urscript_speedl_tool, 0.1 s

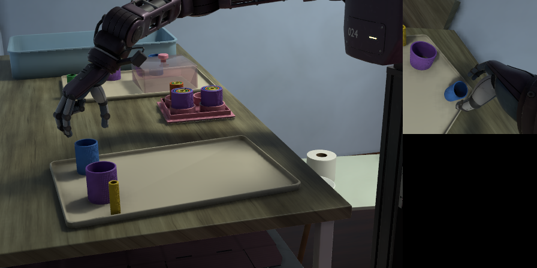R -226 380 1093, 1 100 0, -84 1 -53, 62, tips 12 2 105, 20 77 105, 5 76 105, -8 34 55, -18 32 50. Base. Camera 475, -1 34 94, 100 2 0

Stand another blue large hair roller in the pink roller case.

speedl(in_tool([0.001, 0.004, 0.003, 0.00, 0.00, 0.00]), a=5)
rq_move(58)
set_thumb([0.000, 0.000, 0.000])
set_index([0.000, 0.000, 0.000])
set_middle([0.000, 0.000, 0.000])
set_ring([0.000, 0.000, 0.000])
set_little([0.000, 0.000, 0.000])
set_base([0.000, 0.000, 0.00])
